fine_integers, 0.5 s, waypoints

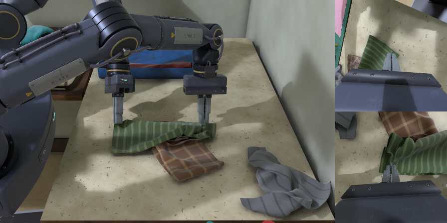R 584 35 31, -4 -35 -93, -100 1 4, 3. L 348 62 28, -7 -57 -82, -35 79 -51, 2. Base. Camera 398 -712 611, 9 80 -59, 99 -11 0
58439,3524,3051,19996,-20127,3216,330,34772,6235,2767,4735,-28037,8518,181,0,0,0

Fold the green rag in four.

58468,3649,2958,20041,-20169,3135,328,34771,6488,2659,4693,-28103,8438,286,0,1,0
